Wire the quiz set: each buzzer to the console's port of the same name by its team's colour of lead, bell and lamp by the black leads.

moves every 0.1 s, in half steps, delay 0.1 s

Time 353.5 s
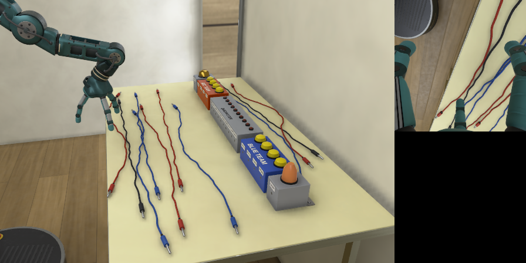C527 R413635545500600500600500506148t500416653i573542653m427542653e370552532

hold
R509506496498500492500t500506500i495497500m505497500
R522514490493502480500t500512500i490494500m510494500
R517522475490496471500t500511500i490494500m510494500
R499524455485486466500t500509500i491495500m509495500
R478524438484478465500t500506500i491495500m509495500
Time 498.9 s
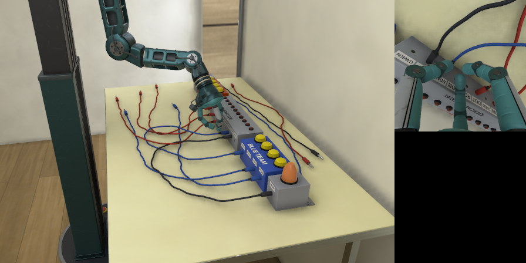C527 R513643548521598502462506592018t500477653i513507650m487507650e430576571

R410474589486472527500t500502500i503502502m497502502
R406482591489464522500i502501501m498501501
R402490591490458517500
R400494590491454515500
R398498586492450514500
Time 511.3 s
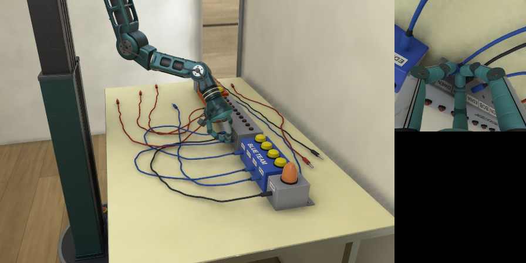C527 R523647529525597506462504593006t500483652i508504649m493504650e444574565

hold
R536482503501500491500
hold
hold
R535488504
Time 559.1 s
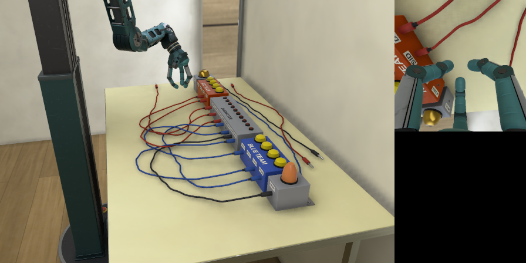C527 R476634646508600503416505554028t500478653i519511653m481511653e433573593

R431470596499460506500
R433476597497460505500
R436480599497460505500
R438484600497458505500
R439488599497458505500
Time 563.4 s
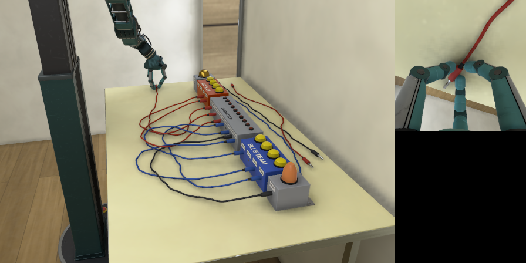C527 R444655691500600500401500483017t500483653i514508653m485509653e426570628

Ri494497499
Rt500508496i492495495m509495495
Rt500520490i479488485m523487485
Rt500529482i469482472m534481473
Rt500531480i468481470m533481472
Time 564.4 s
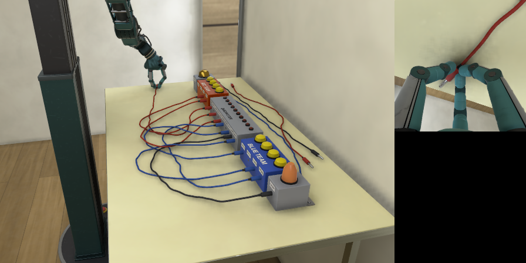C527 R444656690500600500401500483005t500483653i506503649m493504650e426570628

R508464495503524502500
R516450484504538505500
R526444471505550508500t500527485i477487481m523487482
R543448456506558510500t500529482i474485477m526485478
R558458441507562511500t500532479i472484473m529483474
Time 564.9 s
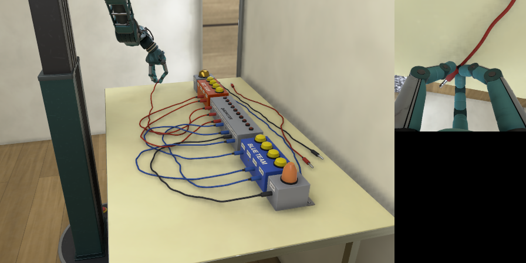C527 R448645687497600504401496514005t500483653i505503649m493504650e429576621

R571472428510564511500t500532480
R580484420510564511500i472484474
R585498416510564511500
R583510419510564511500t500529482i474485477m526485477
R577522434511560509500t500527485i477487481m523486481
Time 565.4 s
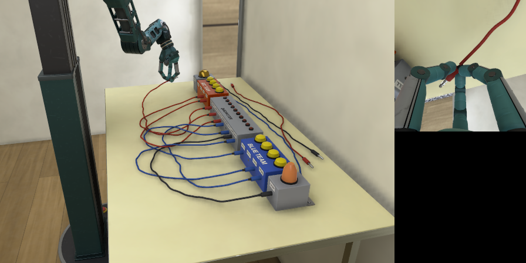C527 R468640667493598517426483565004t500483653i505503649m493504650e438583605

R567530454509556508500t500524487i480489485m520489485
R550534474508546507500
R537532489506536506500
R520520498503520502500
hold
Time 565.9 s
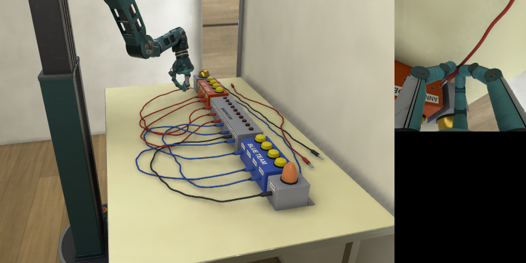C527 R482647659495596527461473588005t500483653i506503650m493504650e444583602

hold
hold
hold
R509500501499498502500
R515500502498498503500
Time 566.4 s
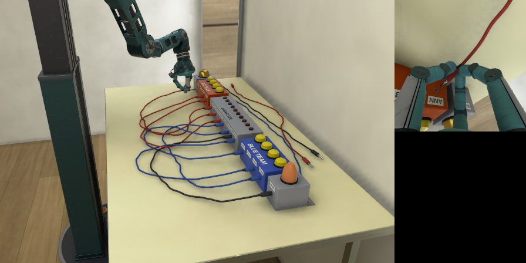C527 R482648659496596527461473588005t500483653i506503650m493504650e444583602

R517500503
R514500504
R514500504
R514500504
R511500502
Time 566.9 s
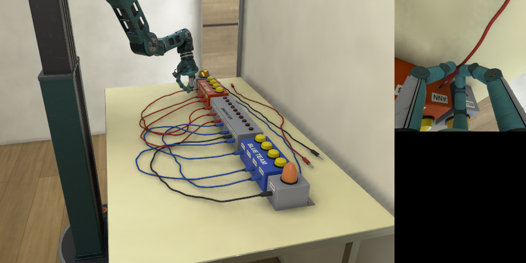C527 R487648660494596527461473588005t500483653i506503650m493504650e447581605

hold
hold
hold
R504500500503504488500
R508500502504508477500
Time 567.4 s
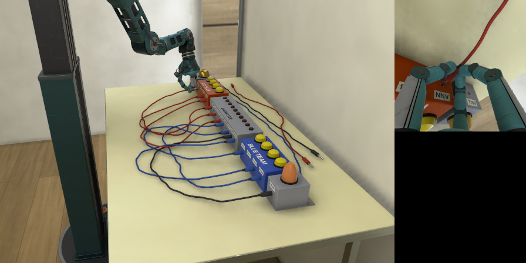C527 R488648660495596527461473588005t500483653i506503650m493504650e447582605

R511498504507508472500
R516496505508508470500t500527485i477487481m523487481
R522494506507508472500t500530482i474485477m526485477
R524494510506508478500t500532479i472484473m529483473
R528492512507506481500i472484474
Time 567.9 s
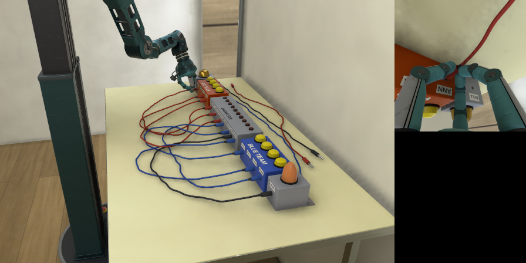C527 R490648661518593531461478589004t500482653i505503649m493504650e441584601

R535488512505506484500
R542486516504504489500t500533479
R543490514
R537490513504500498500
R535492512503502499500
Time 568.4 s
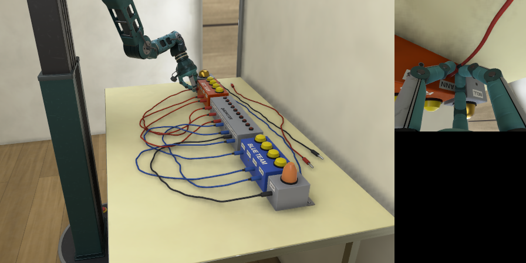C527 R492647661523592531461479590004t500482653i505503649m494504650e442584602

R533494510503502499500
R532496509
R526498506503502495500
R519500504
R512502503
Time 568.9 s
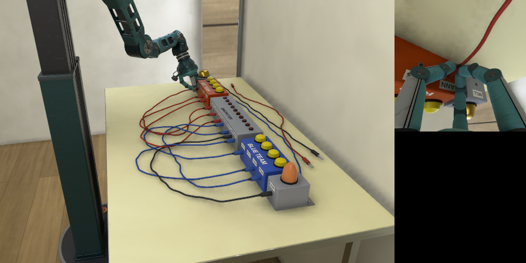C527 R492647661520593531461478590004t500482653i505503649m493504650e442584602

R507502500
R505502499
R507502500
hold
hold
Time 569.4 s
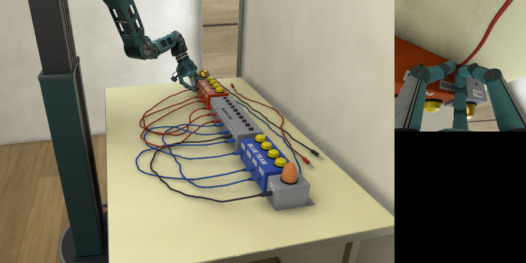C527 R492647661522592532461478590004t500482653i505503649m493504650e441584601

R504500500500500500500t500526484i478487481m523487480
R500500500t500496499i506504501m495503500
R498500499t500458502i539522507m461523506
R496498500t500450501i555532504m445532503
R490494497t500455499i555532500m448530501
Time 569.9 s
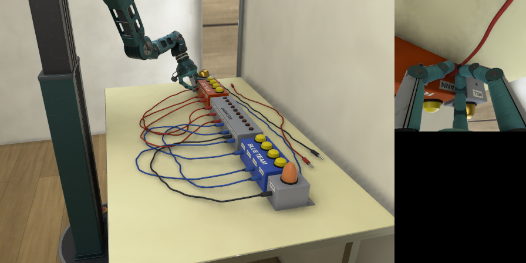C527 R491648661521593531461478590040t500461656i522513654m482510653e440585600

R498482503501498498500t500477496i531518496m451528494
R505466503498490499500t500491498i512507497m456526490
R502456501492476502500m471517490
R514436504490462501500m475515491
R530428492485454502500m498501500
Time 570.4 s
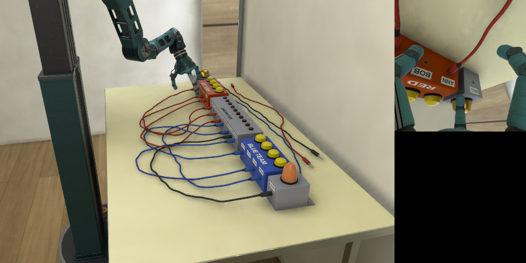C527 R490640659518593531451481585137t500427653i563536652m426543648e440585599

R557426487482448503500m512493505
R594424491482442499500m515491506
R607444484479438499500
R611454485479440499500m505497502
R610466484479442497500
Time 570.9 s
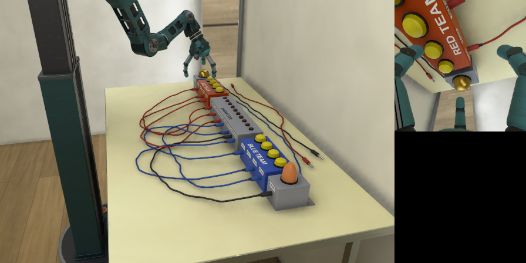C527 R509624656504598520416492554130t500427653i563536652m436537652e453579605

R607474484480442495500
R604488482480440495500
R599502482482442494500
R585518483485446494500
R565528485485450494500
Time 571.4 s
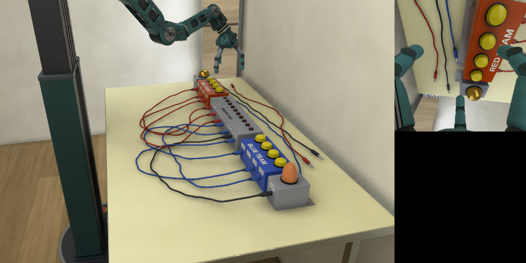C527 R534619651500600504401500510128t500427653i563536652m437536653e467571608

R539536489490458494500
R517536491493468496500
R503524495497482498500
hold
hold
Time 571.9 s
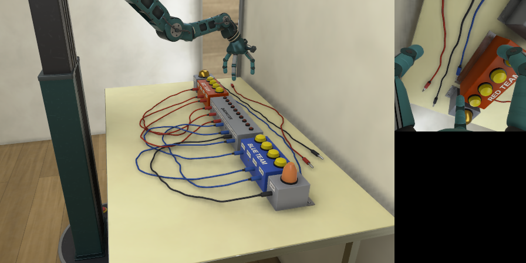C527 R544627648504600496403503477128t500427653i563536652m437536653e472568607

hold
hold
R498510499e498512499
R498526499e498528499
R500542500e500540500
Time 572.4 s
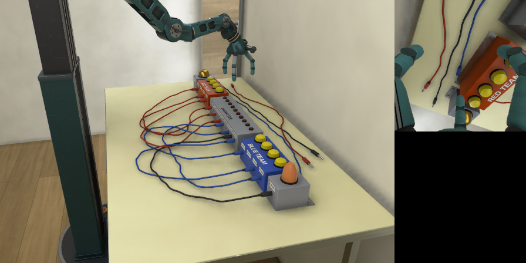C527 R544628648504600496403503477128t500427653i563536652m437536653e472571607

R502550501e500544500
R502552501e500544500
R500546500e500544500
R500532500e498544499
R500514500
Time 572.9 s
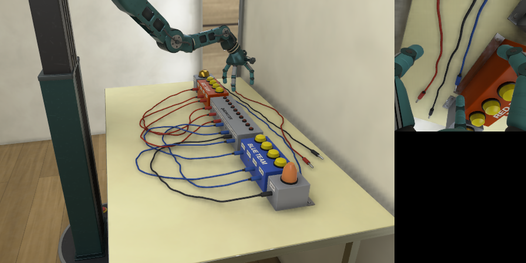C527 R544641648504600496403503477128t500427653i563536652m437536653e472582607

hold
R500498500
hold
hold
R491520492
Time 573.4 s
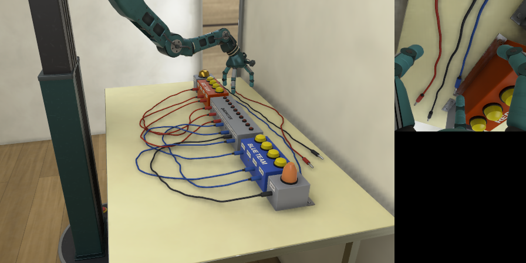C527 R544642648504600496403503477128t500427653i563536652m437536653e472583607

R482540487
R486550489
R495546497
R498538499
R500528500
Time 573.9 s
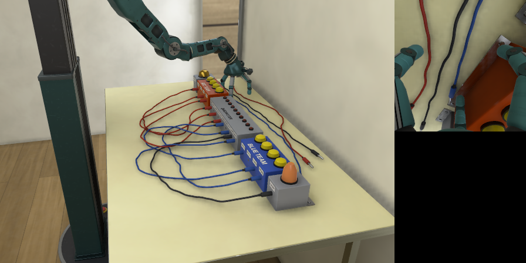C527 R541653646504600496403503477128t500427653i563536652m437536653e470585605

R502514501
R500504500
hold
hold
R507502504t500501500i497498500m502499500
R512502507t500507500i492495500m507496500
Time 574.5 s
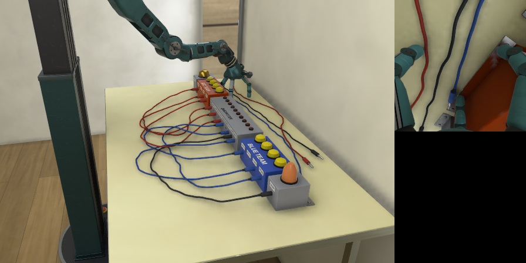C527 R542654647504600496403503477129t500427653i563536652m437536652e470585606

R518502509t500511500i489494500m511494500
R520502510t500510500i489494500m511494500
R520500510t500507499i489494500m511494500
R515496509t500505500i489494500m511494500
R509480505t500505500i489494500m511494500
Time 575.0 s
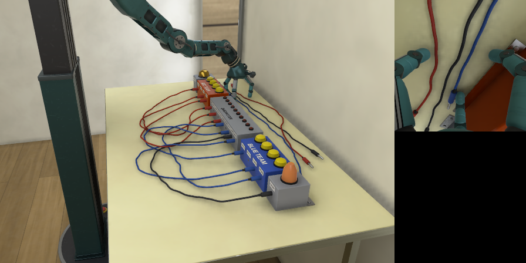C527 R546654649504600496403503477099t500440652i548528652m450529652e476578610

R502464501t500506500i489494500m511494500
R498470503500498500500t500508500i490494500m510494500
R497488505500496500500t500509500i490494500m510494500
R498496508500496500500t500510500i490494500m510494500
R498498508500496500500t500512500i490494500m510494500
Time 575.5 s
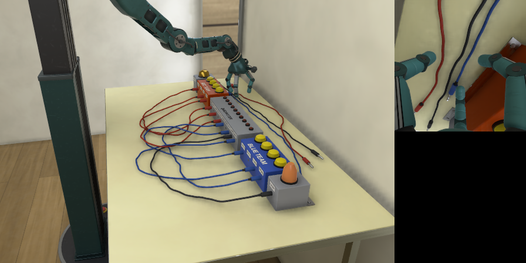C527 R547649650504600496403503475069t500451652i533519652m465520652e475579609

R496498507499496502500t500512500i490494500m510494500
R496496507502496501500t500512500i490494500m510494500
R495496509502496501500t500512500i496498500m509495500
R496498507500496500500t500512500i496498500m504498500
R498498508500496500500t500509500i499500500
